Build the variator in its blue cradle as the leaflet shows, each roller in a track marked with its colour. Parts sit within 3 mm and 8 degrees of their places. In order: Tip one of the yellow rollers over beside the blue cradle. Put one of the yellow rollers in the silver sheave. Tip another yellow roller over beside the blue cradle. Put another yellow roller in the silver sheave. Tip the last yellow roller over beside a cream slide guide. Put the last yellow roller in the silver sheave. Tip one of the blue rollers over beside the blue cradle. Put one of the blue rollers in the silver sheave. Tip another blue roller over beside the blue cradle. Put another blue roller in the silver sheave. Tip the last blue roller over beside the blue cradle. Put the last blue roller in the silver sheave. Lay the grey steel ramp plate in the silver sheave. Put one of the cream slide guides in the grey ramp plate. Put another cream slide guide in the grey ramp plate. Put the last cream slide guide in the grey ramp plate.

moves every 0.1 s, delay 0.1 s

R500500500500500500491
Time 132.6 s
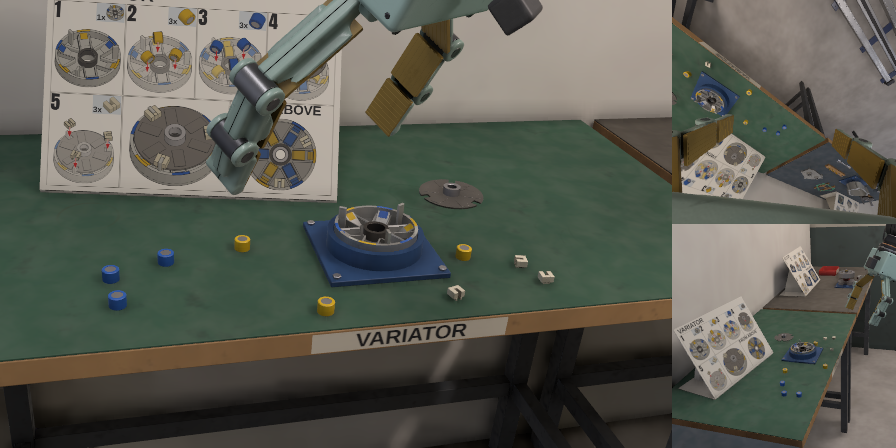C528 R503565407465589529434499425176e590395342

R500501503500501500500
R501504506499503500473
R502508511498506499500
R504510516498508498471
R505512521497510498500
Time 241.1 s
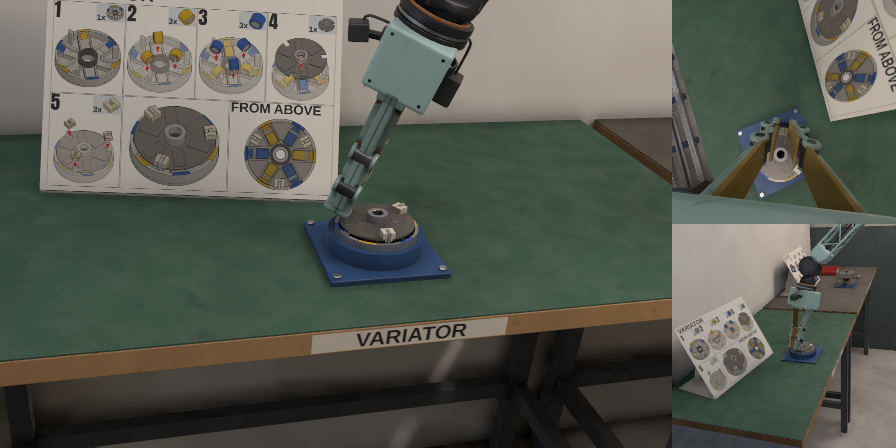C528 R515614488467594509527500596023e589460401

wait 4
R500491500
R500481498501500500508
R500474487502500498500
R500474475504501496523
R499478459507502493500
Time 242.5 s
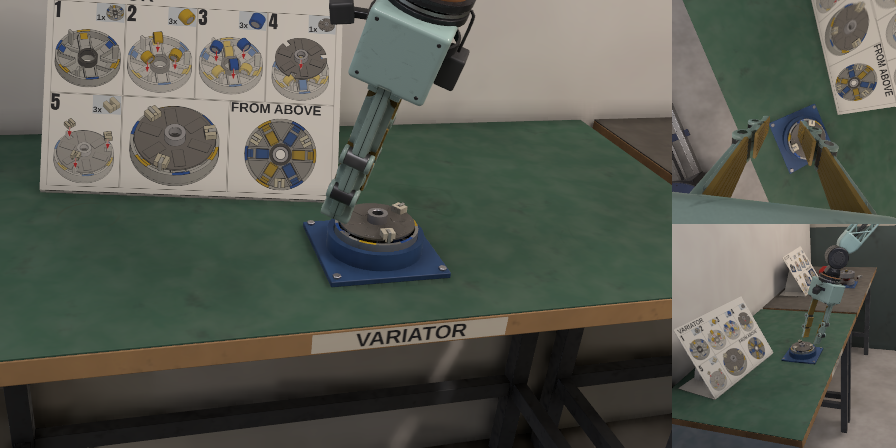C528 R515600464479595524528482594059e588442374

R500499493
R500500495499500498500
hold
R499500499
hold
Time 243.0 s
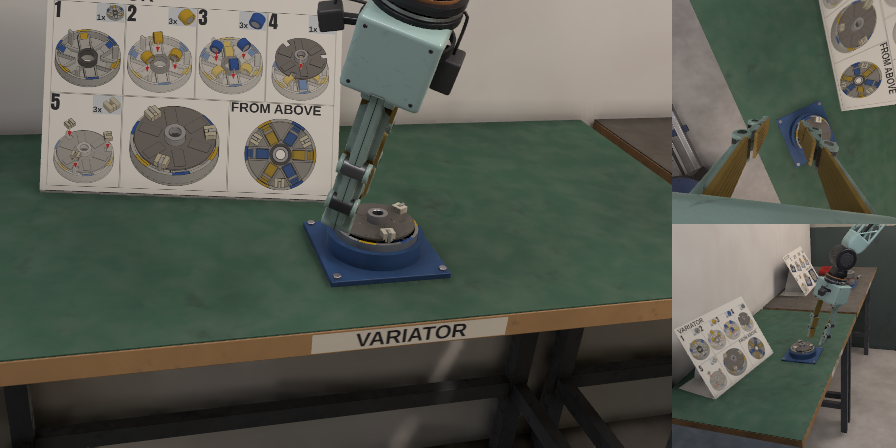C528 R515599459483595526529480594059e587440370

hold
hold
hold
hold
hold
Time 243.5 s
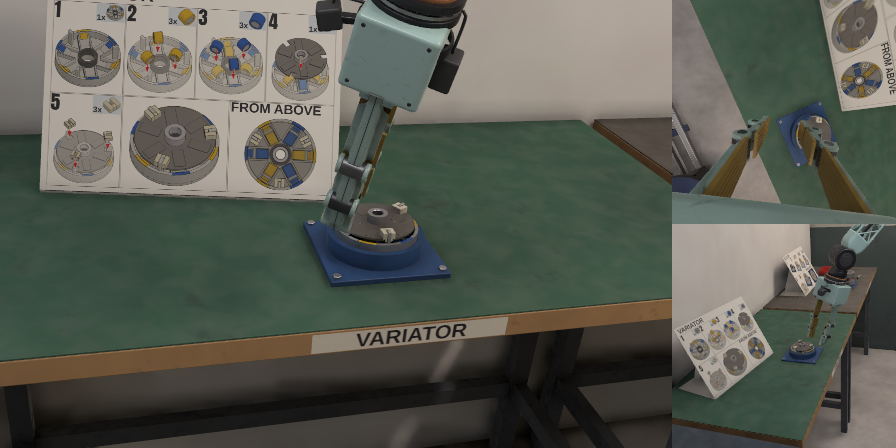C528 R515599459483595526528480594059e587440371

hold
hold
hold
hold
hold
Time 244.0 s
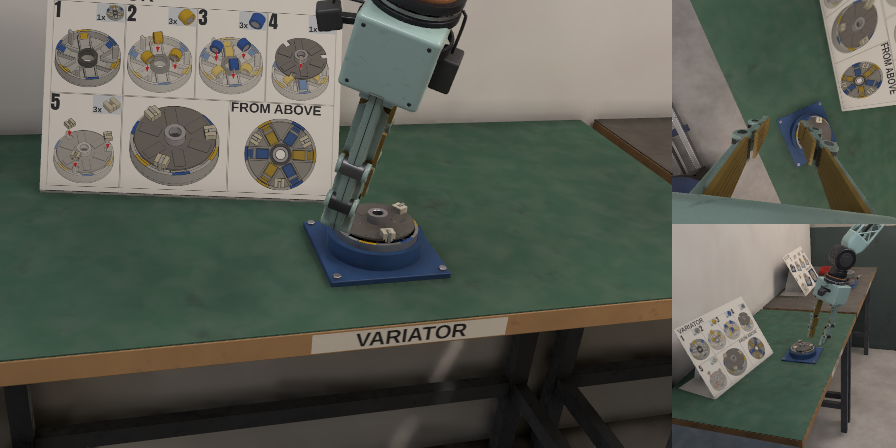C528 R515599459483595525528480594059e587440371

done
